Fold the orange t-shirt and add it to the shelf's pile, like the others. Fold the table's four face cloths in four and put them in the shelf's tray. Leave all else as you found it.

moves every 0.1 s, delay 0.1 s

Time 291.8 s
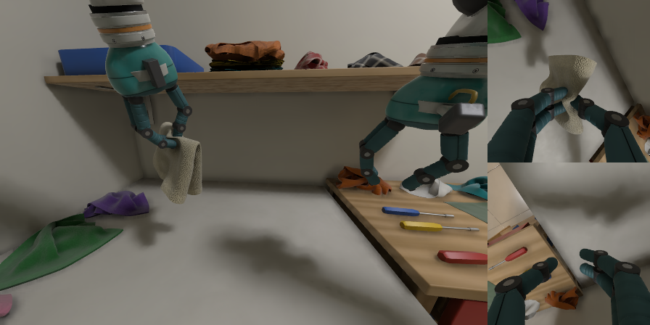C517 R559523314502597526411489545030t500476645i512523646m488523646e619483259 L464505332504587549564460566001t500510645i512491646m488491646e392458277 E503517

L489470503504493496500
L489470504504493496500e492486490
L490470504504493495500e493486490
L490470504504493495500
L490471504504493496500
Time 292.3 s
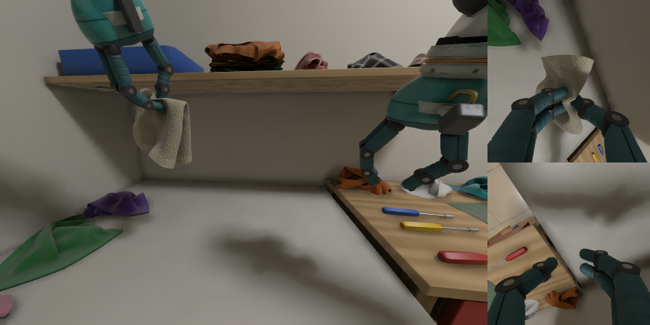C517 R559525310502597526412489545030t500476645i512523646m488523646e620485254 L459490330505583556551450570001t500510645i512491646m488491646e388453268 E503517

L490471504504493496500
L491471504504493495500
L491470505505493495500
L491471505505493496500
L491471505504494496500
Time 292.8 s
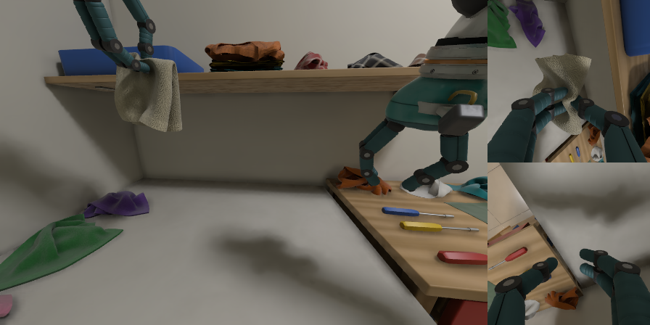C517 R559525310502597526412489545030t500476645i512523646m488523646e620485254 L454474332504578563538441571001t500510645i512491646m488492646e387448265 E503517

L492471505504495496500
L491471506504495496500
L492470507504496496500
L492471508504497496500
L492471509504497496500e501490496
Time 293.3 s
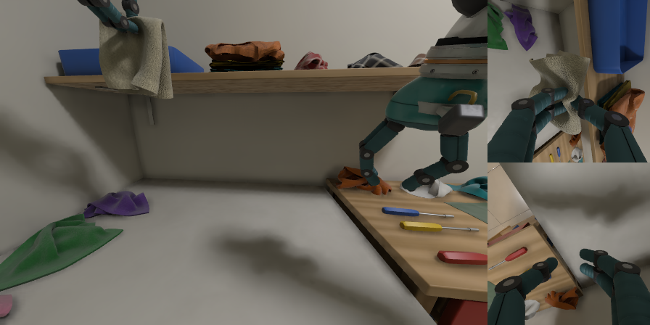C517 R559525310502597526412489545030t500476645i512523646m488523646e620485254 L449458336504573569527433569001t500510645i512492646m488492646e386444263 E503517

L492471510504496496500
L492471510504496496500
L493471510504496496500
L493471511504496496500
L493471512504497497500
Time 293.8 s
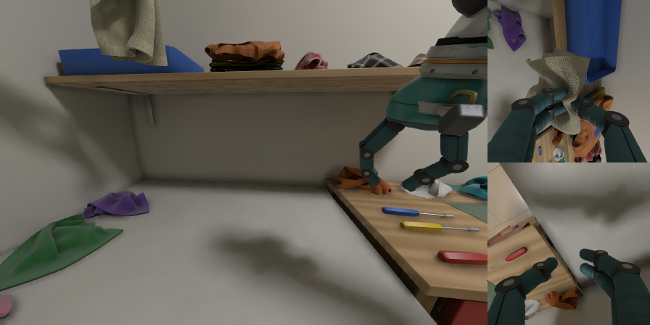C517 R559525310502597526412489545030t500476645i512523646m488523646e620485254 L445441342505567574517427566001t500510645i512492646m488492646e389439263 E503517

L493472512504497497500
L494473511504496496500
L495476510504497497500
L496480509503498498500
L496485507503498498500
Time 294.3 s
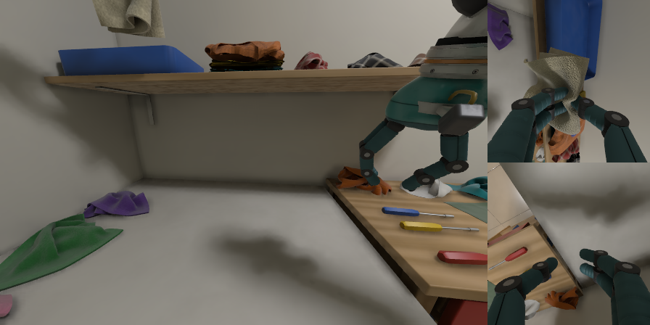C517 R559525310502597526412489545030t500476645i512523646m488523646e620485254 L442428348505563578510422562001t500510645i512492646m488492646e393436264 E503517

L498493503
hold
L500500500
hold
hold
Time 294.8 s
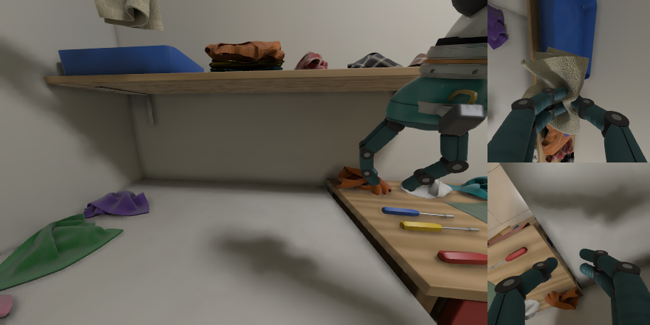C517 R559525310502597526412489545030t500476645i512523646m488523646e620485254 L441426349504561579509421561001t500510645i512492645m488492646e393435264 E503517

L500500500
hold
hold
B506502500
B518506500
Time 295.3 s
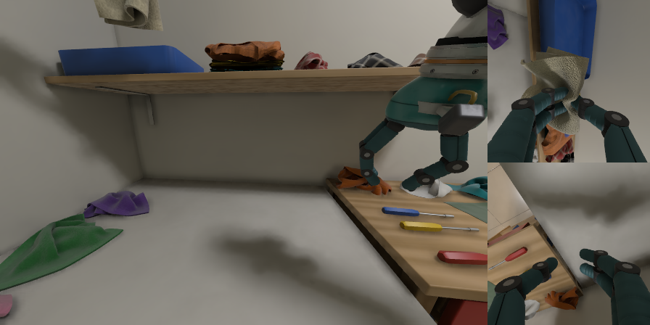C517 R559525310502596526412489545030t500476645i512523646m488523646e620485255 L441425349504561579509421561001t500510645i512492645m488492646e393435265 E503517

B533511500
B544515500
B550517500
B547516499
B538513499
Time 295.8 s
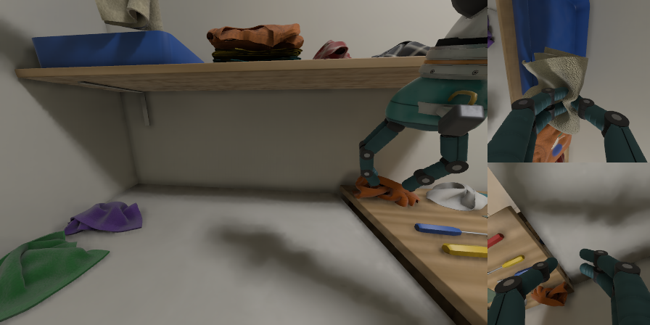C517 R553524320501597526411489544030t500476645i512523646m488523646e614483264 L435425357503562579508421561001t500510645i512492645m488492646e388434271 E503517

B525508500
hold
hold
hold
hold
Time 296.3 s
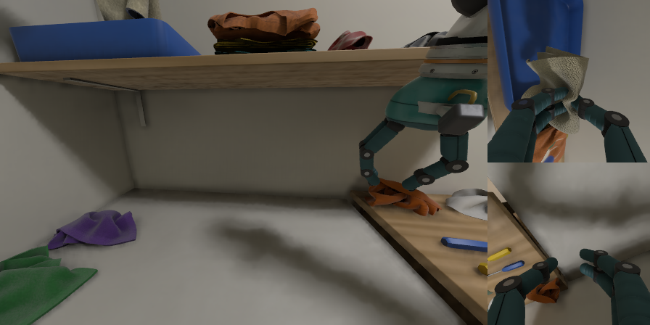C517 R558524308502596526412489545030t500476645i512523646m488523646e618484253 L440424346504561579509421561001t500510645i512492645m488492646e391434263 E503517

hold
hold
hold
hold
hold
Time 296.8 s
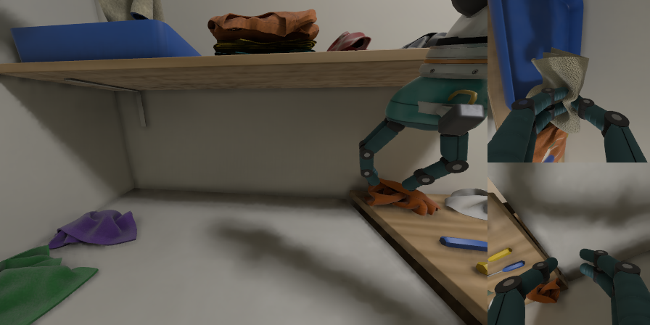C517 R559526312502597526412489546030t500476645i512523646m488523646e619485256 L441426350505561579509421561001t500510645i512492645m488492646e392436266 E503517

hold
hold
hold
L500499499
hold
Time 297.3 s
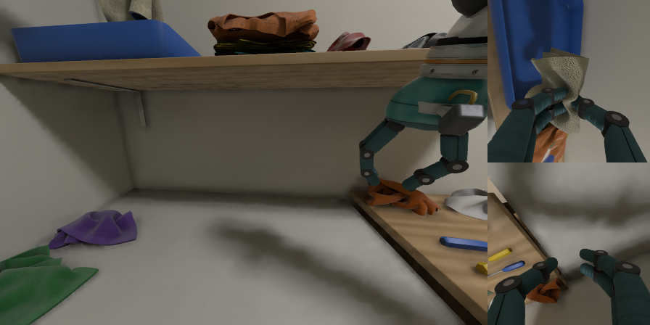C517 R559526310502597526411489545030t500476645i512523646m488523646e620486255 L441426349504561579509421561001t500510645i512492645m488492646e393436264 E503517

hold
hold
L500500501
L500500505
L500500510
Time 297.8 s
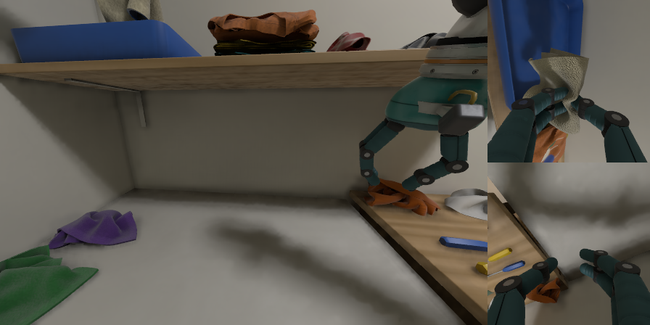C517 R559526310502597526411489545030t500476645i512523646m488523646e620486255 L441426349504561579509421561001t500510645i512492645m488492646e393436265 E503517

L499501516501500500500
L499501521502500500500
L499501523
L499501523502499499500
L500502523
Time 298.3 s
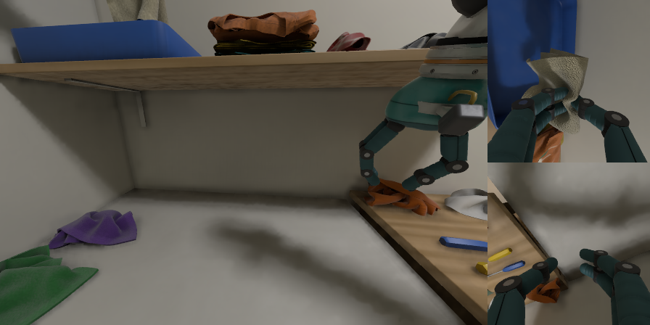C517 R559526310502597526412489545030t500476645i512523646m488523646e620486255 L441427360504560580508420559001t500510645i512492645m488492646e398437269 E503517

L500503523502500500500
L500503522
L500504521502499500500
L500504521
L500505520
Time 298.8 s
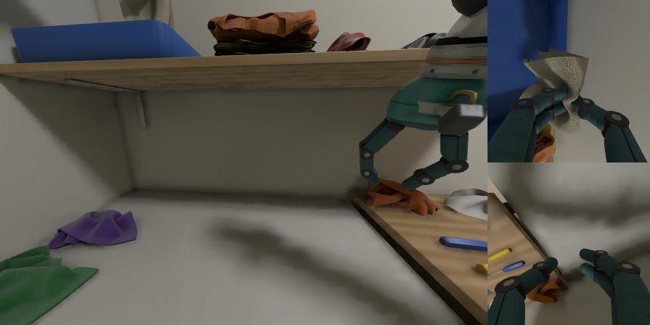C517 R559526310502597526411489545030t500476645i512523646m488523646e620486255 L441429373504558581508419558001t500510645i512492645m488492646e405438274 E503517

L501507519501500500500
L501510518
L501513518
L501515518
L501517516
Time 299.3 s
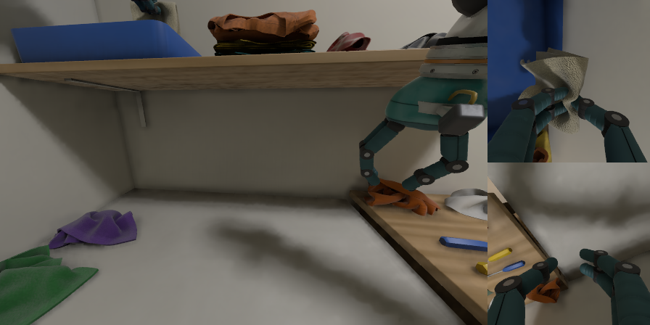C517 R559526310502597526411489545030t500476645i512523646m488523646e620486255 L441435383504558582508418557001t500510645i512492645m488492646e411441278 E503517

L501517513
L500514510
L500510507
L500505504
hold
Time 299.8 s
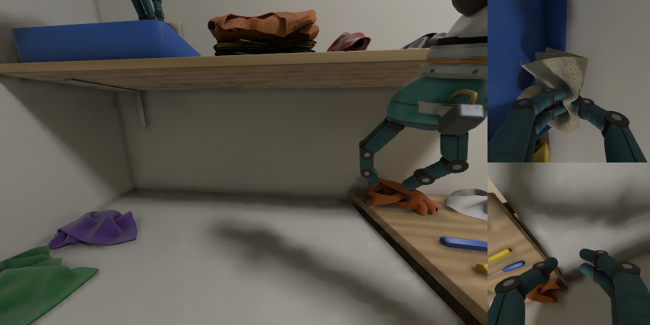C517 R559526310502597526411489545030t500476645i512523646m488523646e620486255 L441441388504557582508418557001t500510645i512492645m488492646e413444280 E503517

hold
hold
hold
hold
hold
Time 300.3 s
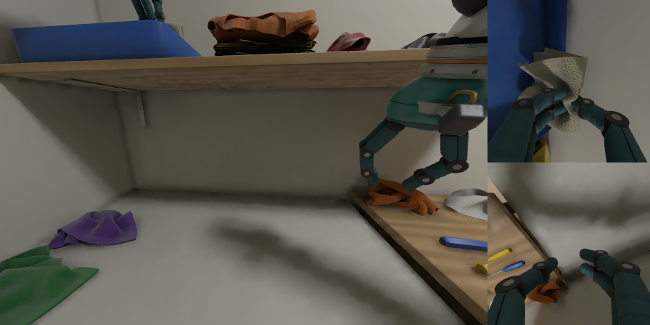C517 R559526310502597526411489545030t500476645i512523646m488523646e620486255 L441442388504557582508418557001t500510645i512492645m488492646e413444280 E503517

hold
hold
hold
hold
hold
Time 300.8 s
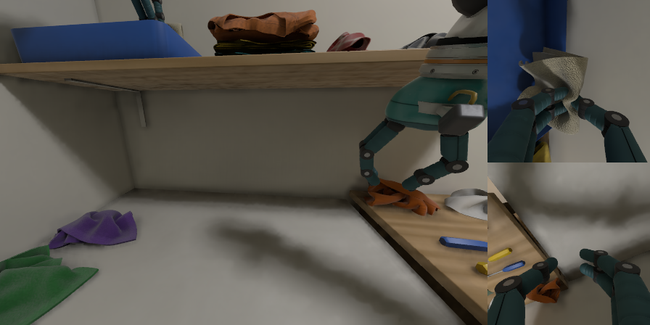C517 R559526310502597526411489545030t500476645i512523646m488523646e620486255 L441442388504557582508418557001t500510645i512492645m488492646e413444280 E503517

hold
hold
hold
hold
hold
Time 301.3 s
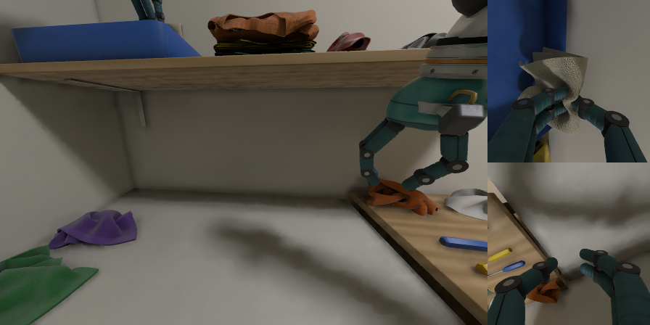C517 R559526310502597526411489545030t500476645i512523646m488523646e620486255 L441441388504557582508418557001t500510645i512492645m488492646e413444280 E503517

hold
hold
hold
hold
hold
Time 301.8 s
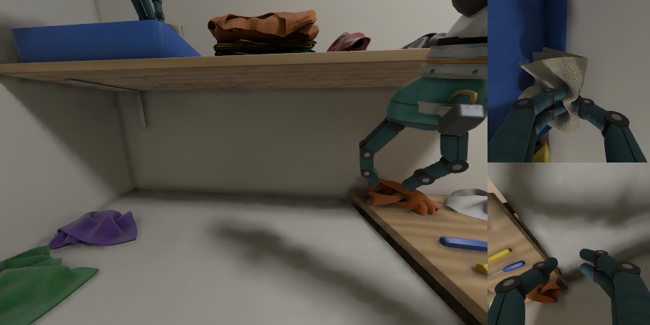C517 R559526310502597526411489545030t500476645i512523646m488523646e620486255 L441441388504557582508418557001t500510645i512492645m488492646e413444280 E503517

hold
hold
hold
hold
hold
L500500504
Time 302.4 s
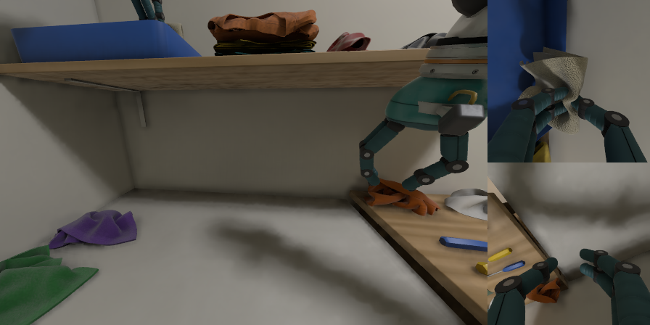C517 R559526310502597526411489545030t500476645i512523646m488523646e620486255 L441442388504557582508418557001t500510645i512492645m488492646e413444280 E503517

L500501509
L501503513
L501504515
L500505513
L500506510
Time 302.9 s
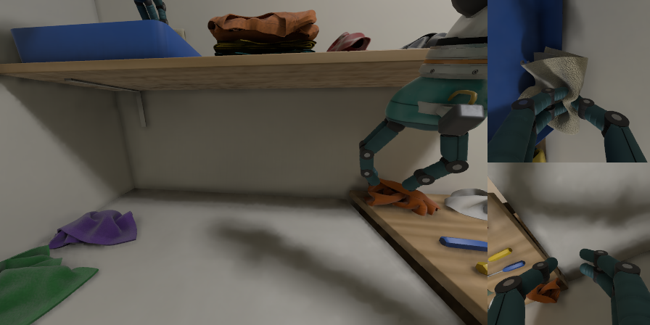C517 R559526310502597526412489545030t500476645i512523646m488523646e620486255 L442443394504558582508418557001t500510645i512492645m488492646e421444283 E503517

L500508506
L499510502500500499500
L499512498
L500514495499500500500
L499515494498500500500
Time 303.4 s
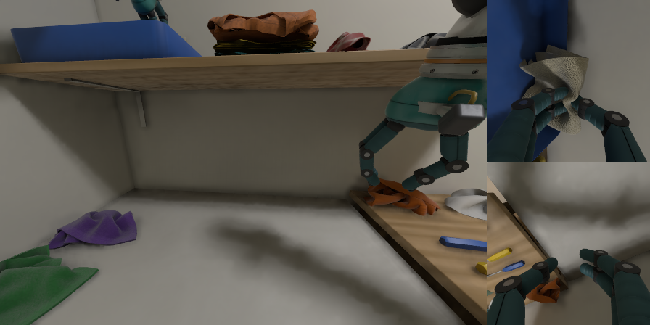C517 R559526310502597526411489545030t500476645i512523646m488523646e620486255 L441449395504558581508419558001t500510645i512492645m488492646e418447283 E503517

L500513493497500500500
L499512492496500500500
L500511491496500500500
L499511490495500500500
L499510489495500500500
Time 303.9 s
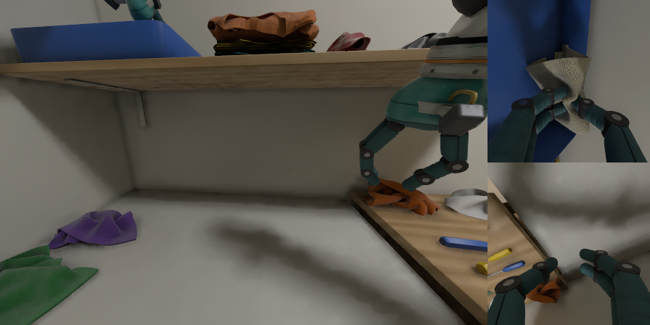C517 R559526310502597526411489545030t500476645i512523646m488523646e620486255 L441456390504564577508423563001t500510645i512492645m488492646e413449282 E503517

L499509489495500500500
L499510489495500500500
L499510489494500500500
L499509489494500500500
L499509489494500500500
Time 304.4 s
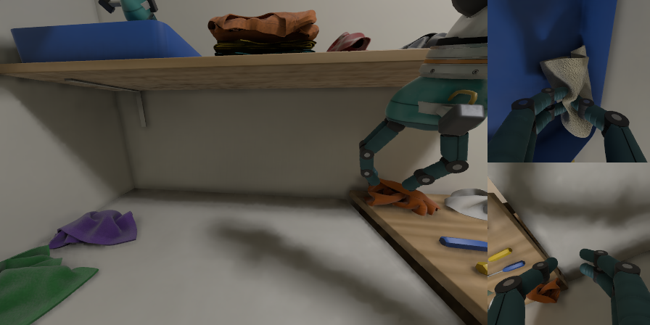C517 R559526310502597526411489545030t500476645i512523646m488523646e620486255 L441461384504571570509430571001t500510645i512492646m488492646e409450281 E503517

L499509489494500500500
L499509490494500500500
L499508491494500501500
L500506493495500500500
L500504494497500500500
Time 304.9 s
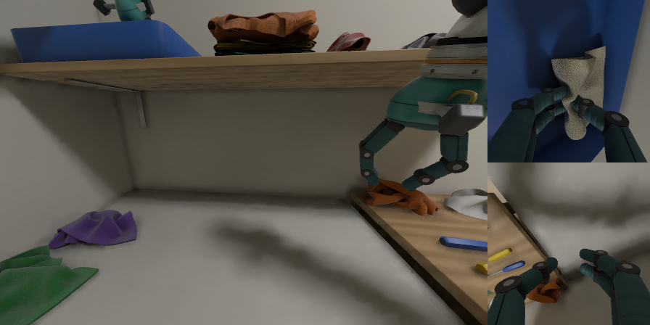C517 R559526310502597526411489545030t500476645i512523646m488523646e620486255 L440466379504578563509437577001t500509645i512491646m488492646e408450280 E503517

hold
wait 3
Lt500470480i500524487m500523487
Lt500479488i500516492m500515492
Lt500498497i500499498m500499498
Lt500513501i500487501m500487501
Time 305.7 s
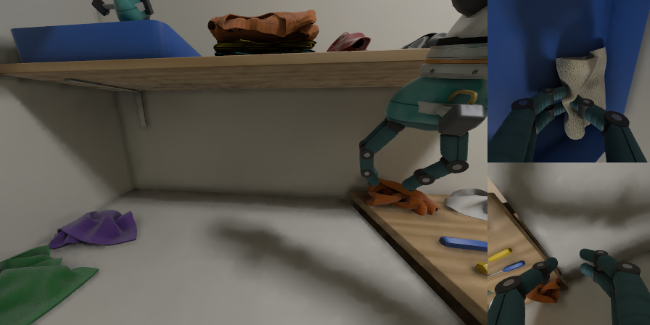C517 R559526310502597526411489545030t500476645i512523646m488523646e620486255 L440467378503579562509438578002t500510644i512490646m488491646e408451280 E503517

Lt500515501i500485501m500485501
Lt500516501i500486501m500486501
Lt500508500i500493500m500493500
Lt500502500i500499500m500498500
Lt500498500m500501500
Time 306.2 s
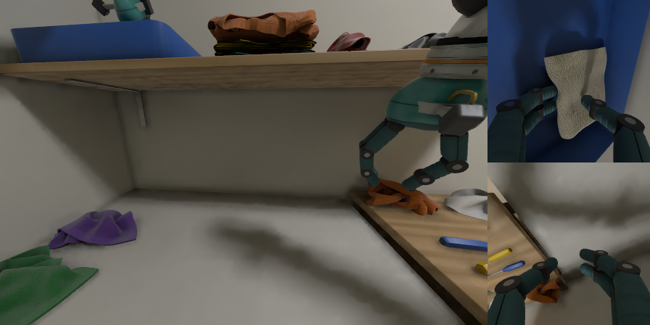C517 R559526310502597526411489545030t500476645i512523646m488523646e620486255 L440467378503579562509438578030t500524645i512477647m488477647e408451280 E503517

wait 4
L500496498499500500500
L500492496
L500487494
L500485492499500500500
L499482490
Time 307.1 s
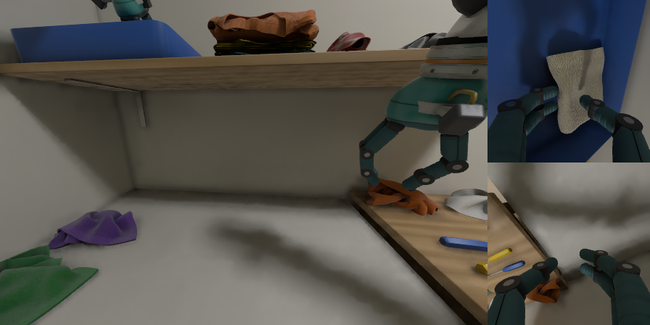C517 R559526310502597526411489545030t500476645i512523646m488523646e620486255 L440463376503579561509439579030t500524645i512477647m488477647e408448279 E503517

L499481489500501501500
L500481489501504504500
L501481488503508507500
L501481487504509508500
L501480487505509507500
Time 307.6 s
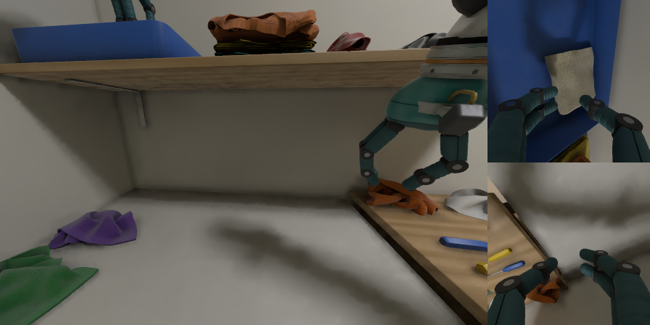C517 R559526310502597526411489545030t500476645i512523646m488523646e620486255 L440452370503578563520438576030t500524645i512477647m488477647e405443276 E503517

L503481487505509507500
L503483487505509507500
L503485488504509508500
L502487489504509508500
L502489489503509508500
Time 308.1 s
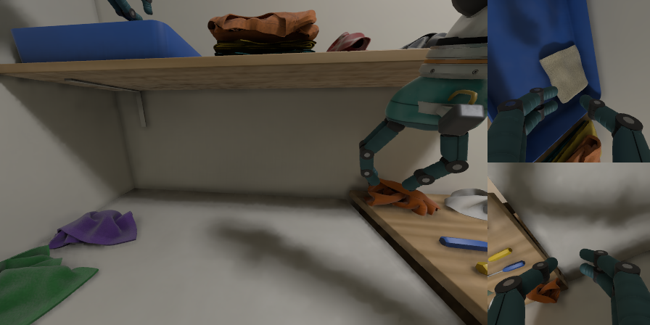C517 R559526310502597526411489545030t500476645i512523646m488523646e620486255 L441443363503572569541436565030t500524645i512477647m488477647e400440272 E503517

L502491489503509508500
L503492490503508509500
L503492491502508509500
L503492491502508509500
L503492490502508509500
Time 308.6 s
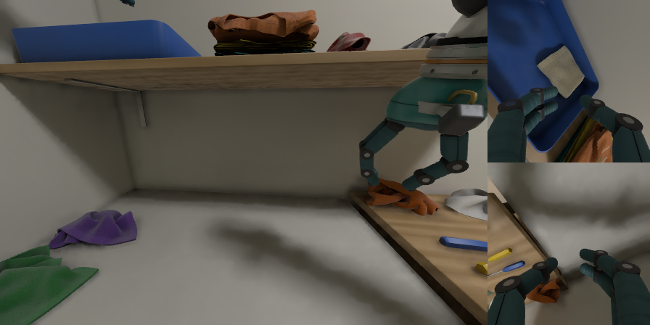C517 R559526310502597526411489545030t500476645i512523646m488523646e620486255 L443437357503569573561442553030t500524645i512477647m488477647e398438269 E503517

L504493490502509509500
L504494491502509509500
L503494492502508509500
L503494492502508509500
L504495491502508509500
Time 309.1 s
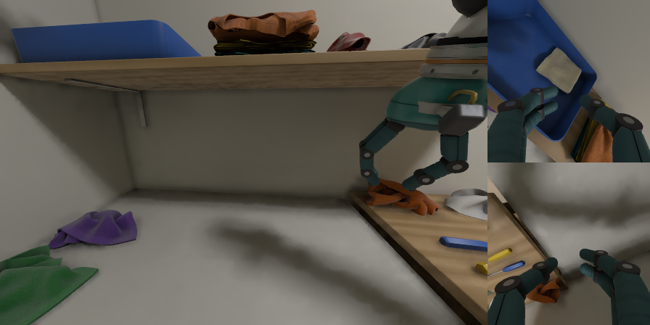C517 R559526310502597526411489545030t500476645i512523646m488523646e620486255 L444434352502566575578452540030t500524645i512477647m488477647e396437267 E503517

L504496492502508509500
L504496492502508509500
L504497493502508509500
L505498493502508509500
L504499494502507508500
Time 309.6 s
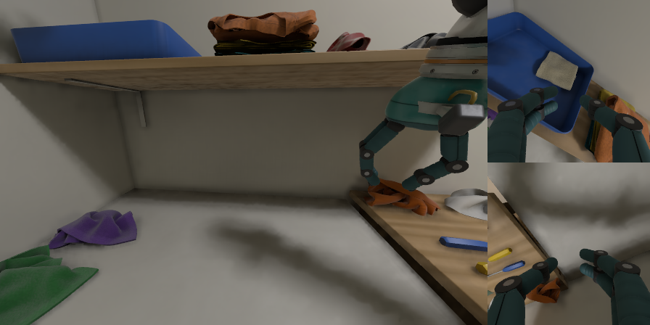C517 R559526310502597526411489545030t500476645i512523646m488523646e620486255 L447431348503563577590465525030t500524645i512477647m488477647e395436266 E503517

L503499496502506506500
L502500497501505504500
hold
L500500500500500501500
hold
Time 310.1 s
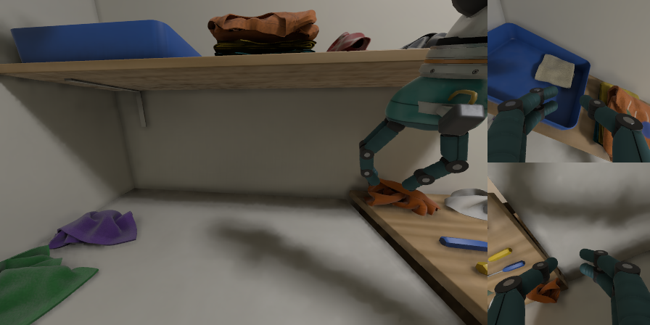C517 R559526310502597526411489545030t500476645i512523646m488523646e620486255 L448431346504562578595473517030t500524645i512477647m488477647e394436265 E503517

L501500500500500500500
hold
hold
L504500503500501501500t500506500i500494500m500494500
L508500506500502501500
L513500509500503502500
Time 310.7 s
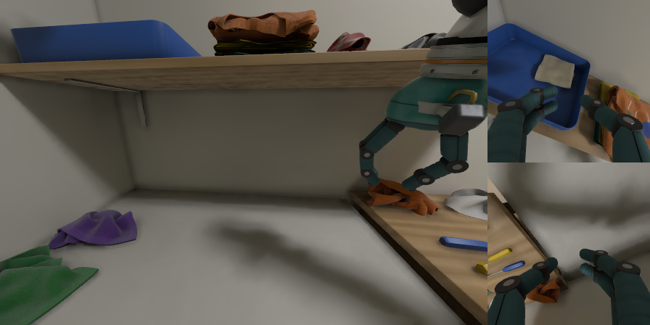C517 R559526310502597526411489545030t500476645i512523646m488523646e620486255 L449431347504562578595474516035t500526645i512475647m488475647e395435266 E503517

L516500512501503503500
L519500513501504503500
L520500513501504504500
L520501513501504504500
L520501514500505503500
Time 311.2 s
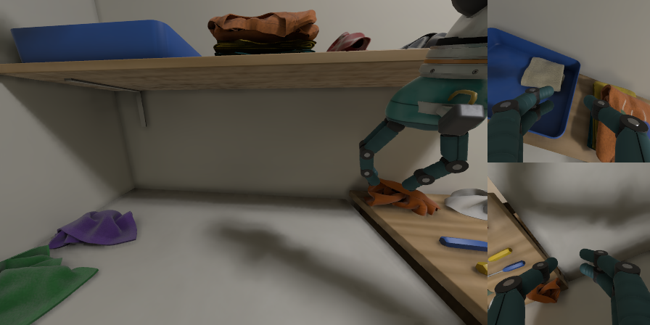C517 R559526310502597526411489545030t500476645i512523646m488523646e620486255 L459431353505562579598480509042t500530645i512471647m488471647e404434272 E503517

L520501514500505503500
L520501513501504504500
L520501512501504504500
L521501512501505503500
L520502512501505503500
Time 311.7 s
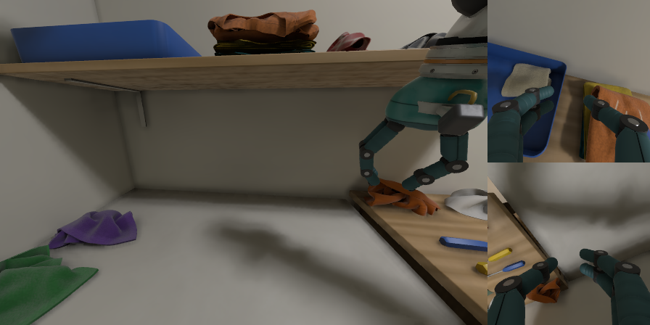C517 R559526310502597526411489545030t500476645i512523646m488523646e620486255 L470432361508562578599486500042t500530645i512471647m488471647e415434276 E503517

L520502512501504504500
L520502512501504504500
L520503512501505503500
L520506512500506502500
L520507511500506502500
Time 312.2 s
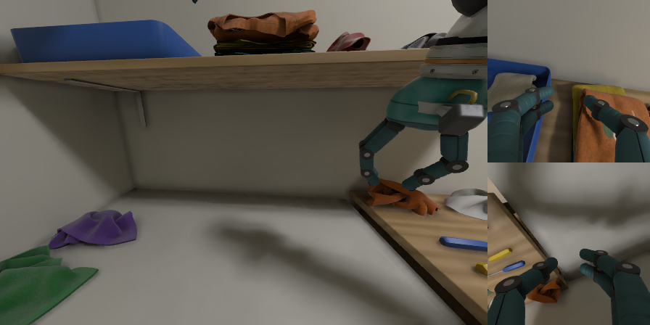C517 R559526310502597526411489545030t500476645i512523646m488523646e620486255 L481433367511561578599493491042t500530645i512471647m488471647e426434280 E503517

L520508511501505503500
L520509510501505503500
L519509509501505503500
L516509509501505502500
L513507507501504502500
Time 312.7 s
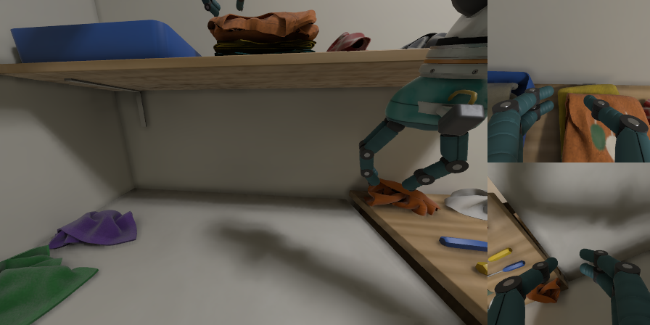C517 R559526310502597526411489545030t500476645i512523646m488523646e620486255 L492438373516562577598498481042t500530645i512471647m488471647e435436282 E503517

L510505505500503501500
L505502503
L502501501
hold
hold
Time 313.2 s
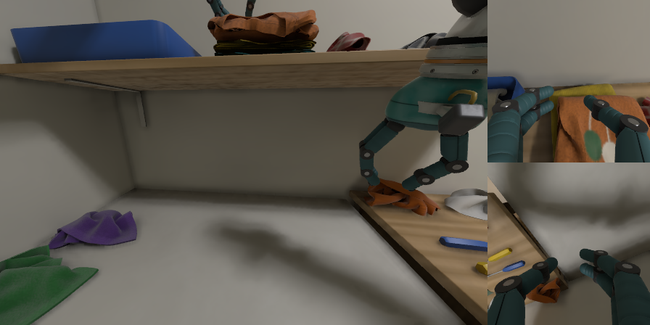C517 R559526310502597526411489545030t500476645i512523646m488523646e620486255 L496440375518562577597499478042t500530645i512471647m488471647e438437283 E503517

L502505500
L505511500
R500500500 L507513501500500501500
L507512501
L507512500
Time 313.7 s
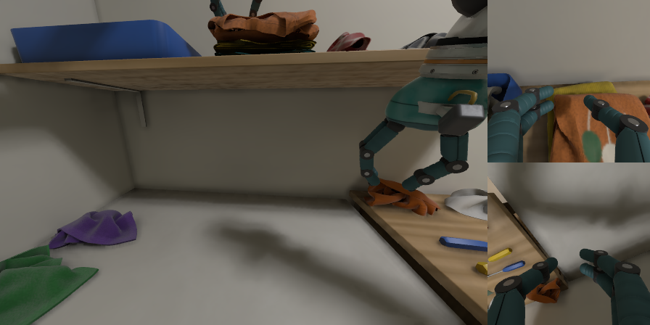C517 R559526310502597526412489545030t500476645i512523646m488523646e620486255 L499445375517562577597500478042t500530645i512471647m488471647e439439283 E503517

L506512500
L504507501
hold
hold
L500500499
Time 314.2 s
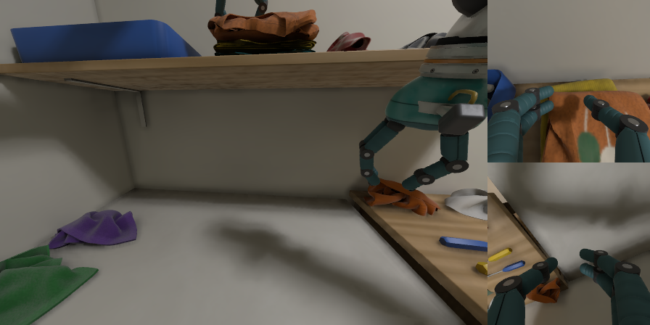C517 R559526310502597526411489545030t500476645i512523646m488523646e620486255 L500448375517562577597500478042t500530645i512471647m488471647e439441284 E503517

hold
hold
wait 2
L500500501
L500501502
L500503503
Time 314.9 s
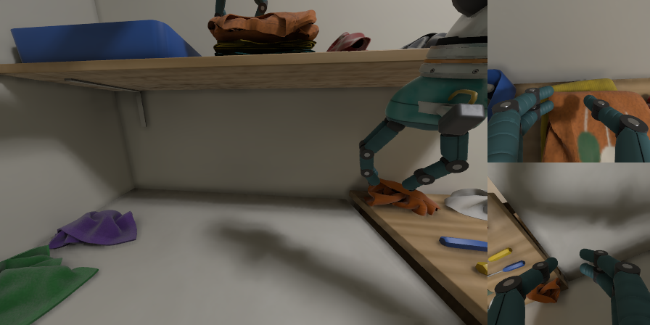C517 R559526310502597526411489545030t500476645i512523646m488523646e620486255 L500448376518562577597500478042t500530645i512471647m488471647e439441284 E503517

L500504504
L500503504
L500503504
L500504505
L500504505
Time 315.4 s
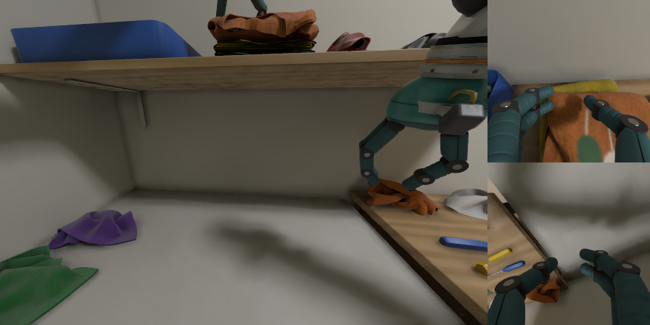C517 R559526310502597526411489545030t500476645i512523646m488523646e620486255 L500451378517562577597500478042t500530645i512471647m488471647e440442285 E503517

L499503504
L500503504501500500500
L500504504
L500505504
L500504505
